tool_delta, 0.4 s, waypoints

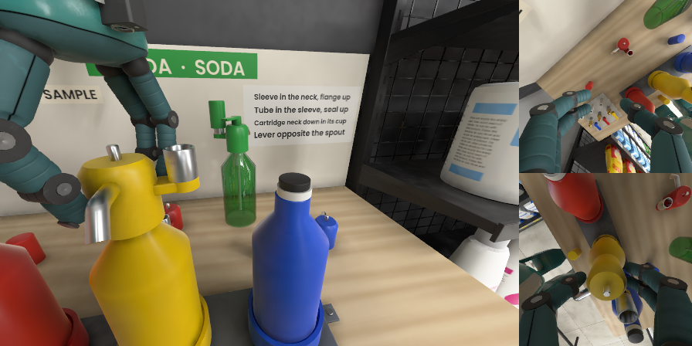R -114 63 139, 0 100 -1, 17 1 99, 54, tips 0 -36 145, 12 35 146, -12 36 146. L -339 -61 313, 0 100 0, 87 0 -49, 40, tips 0 29 145, 12 -28 146, -12 -28 146. Base. Camera 301, 0 37 93, 100 0 0

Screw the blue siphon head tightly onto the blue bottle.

R494505437500500502506t500497500i500504500m500502500 L500500501500500500501t500500500i500501500m500501500 B500500500
